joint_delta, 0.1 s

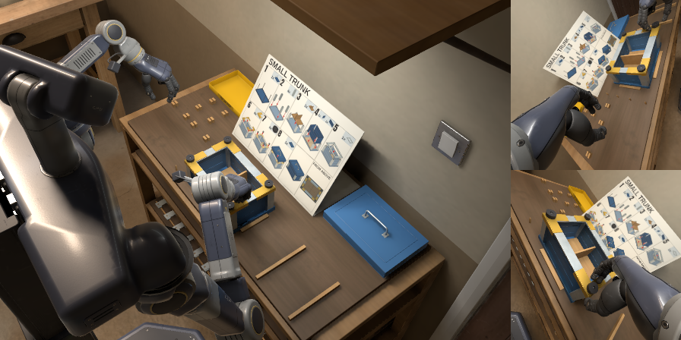R joints 12 28 -66 112 8 -90 31, 387 47 139, 0 0 -100, 87 50 0, 37, tips 16 19 124, 24 72 125, 6 71 125, -10 40 66, -21 39 60. L joints 92 72 -73 84 99 -81 -52, 417 453 220, -1 -1 -100, -76 65 0, 34, tips 15 -22 124, 24 -72 126, 6 -71 125, -10 -40 66, -22 -39 60. Torso joints 656. Base. Camera -32 -647 1222, 38 53 -76, 81 -59 0

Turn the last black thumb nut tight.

R558516493491626554337498t499503500i500500501r500500500l500500500 L500499499499500500498501t500500500i500500500m500500500r500500500l500500500 B500500500
